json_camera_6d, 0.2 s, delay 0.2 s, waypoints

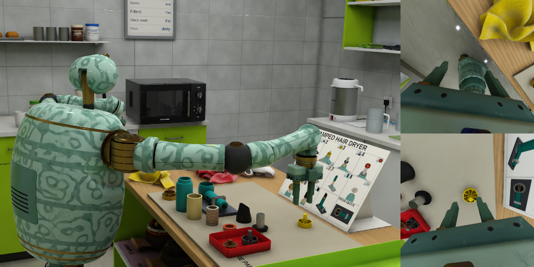R 336 219 1665, -4 98 20, 91 -5 40, 42. L -356 98 2081, -3 98 20, 85 13 -51, 86. Base. Camera 647, 3 -98 -21
{"right": {"position": [0.336, 0.219, 1.665], "rotation": [-0.405, -0.196, 0.893, 0.913, -0.050, 0.404], "gripper": 0.042}, "left": {"position": [-0.356, 0.098, 2.081], "rotation": [0.525, -0.158, 0.837, 0.851, 0.130, -0.509], "gripper": 0.086}, "base": [0.000, 0.000, 0.000]}

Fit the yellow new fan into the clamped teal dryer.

{"right": {"position": [0.341, 0.227, 1.669], "rotation": [-0.406, -0.193, 0.893, 0.914, -0.060, 0.402], "gripper": 0.042}, "left": {"position": [-0.356, 0.098, 2.081], "rotation": [0.532, -0.161, 0.831, 0.846, 0.123, -0.518], "gripper": 0.086}, "base": [0.000, 0.000, 0.000]}
